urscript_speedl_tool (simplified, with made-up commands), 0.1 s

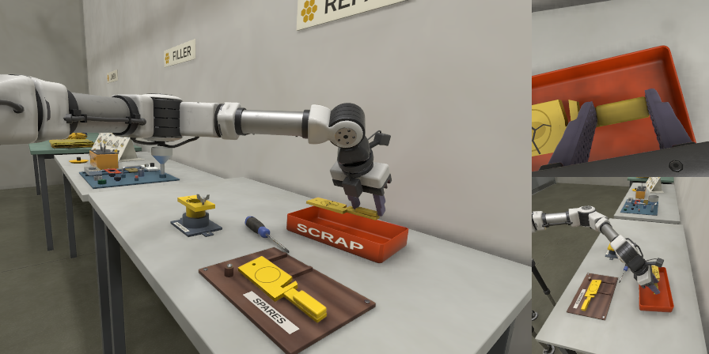R 239 190 674, 40 81 43, 72 1 -69, 49. Base. Camera 285, 1 19 98, 100 -4 0

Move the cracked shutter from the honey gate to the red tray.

speedl(in_tool([-0.046, -0.005, 0.066, 0.00, 0.00, 0.00]), a=5)
rq_move(164)
set_base([0.000, 0.000, 0.00])
